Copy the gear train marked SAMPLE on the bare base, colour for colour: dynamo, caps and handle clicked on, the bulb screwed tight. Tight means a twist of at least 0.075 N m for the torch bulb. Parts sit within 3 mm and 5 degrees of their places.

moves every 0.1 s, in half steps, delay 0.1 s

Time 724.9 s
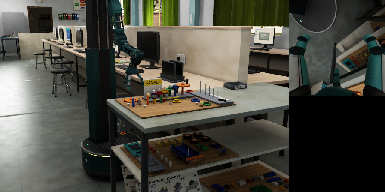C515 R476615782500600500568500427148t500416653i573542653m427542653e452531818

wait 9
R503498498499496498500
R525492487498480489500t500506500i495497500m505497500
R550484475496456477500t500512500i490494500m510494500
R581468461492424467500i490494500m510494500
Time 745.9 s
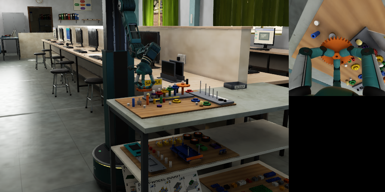C515 R502595667500600501571499570016t500484635i514508635m485509635e488544739

R598472442497420499500
R602472448499420498500
R604474452499422498500
R606476455499424498500
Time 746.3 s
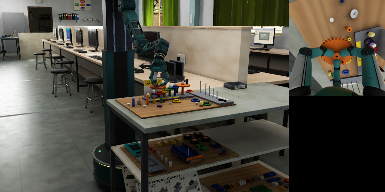C515 R522589656499600501522500598016t500484635i514508635m485509635e496536731

R605478461498426497500
R591484469500436496500
R571492479501450497500
R542498489499472498500
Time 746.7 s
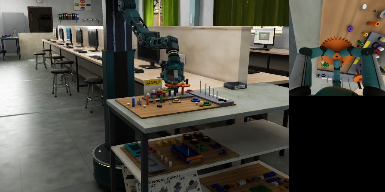C515 R541586649499600501476499597016t500484635i514508635m485509635e503524722

hold
hold
R498500501
hold
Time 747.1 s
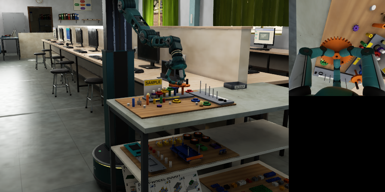C515 R543586648500600500472500596016t500484635i514508635m485509635e504522722

R500508500e498510501
R500520500e500524500
R500536500e500538500
R500546500e499544498
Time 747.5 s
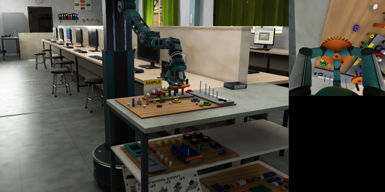C515 R543590648500600500473500596016t500484635i514508635m485509635e504527722

R500556500e501542497
R500552500i492494495m508494495e499540498
R500542500i492494495m508494495e500540500
R500536500i492494495m508494494e500542500
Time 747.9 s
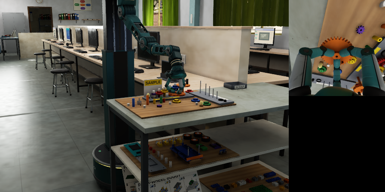C515 R543600648500600500473500596016t500484635i514508636m485508636e504535722

R500542500i492494494m508494494e500542500
R500542500i492494494m508494494e500544500
R500542500i492494494m508494494e500544500
R500540500i492494494m508494494e500544500
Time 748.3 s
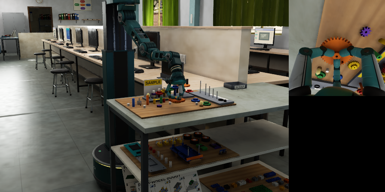C515 R543609648500600500473500596016t500484635i514508636m485508636e504544722

R500540500i492494494m508494494e500544500
R500532500i492494494m508494494e498546501
R500520500i492494494m508494494e498534501
Ri492494494m508494494
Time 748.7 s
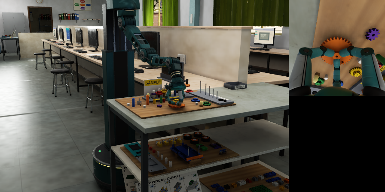C515 R543616648500600500473500596016t500484635i514508636m485508636e504553722

Ri492494494m508494494
Ri492494494m508494494
Ri492494494m508493494
R500500500i492494494m508493494
R500502500502500499500i492494494m508493494
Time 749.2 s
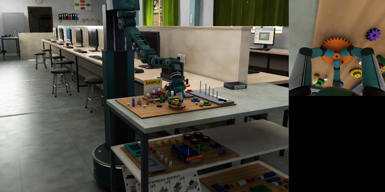C515 R543616648500600500473500596016t500484635i514508636m485508636e504553722

R498508501i493494494m508493494
R498512501502500499500t500502498i496497497m504497497
R498512501t500501500i499500500m501500500
Rt500499500i501500500m499500500
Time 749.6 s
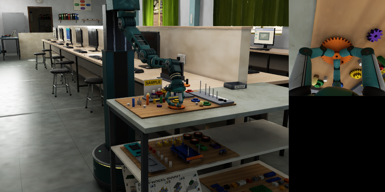C515 R543618649500600501473499596017t500483635i514508636m485509636e504552721

R500502500t500498500i501501500m498501500
Rt500497500i502501500
Rt500497500i502501500m498501500
Rt500497500i504502500m497502500
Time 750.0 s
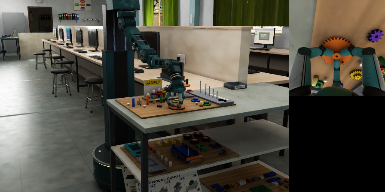C515 R543618648501600501473499596022t500481636i516509636m483510636e504552721

Ri504502500
hold
R500492500i501501500e501488497
R500478500e501472497
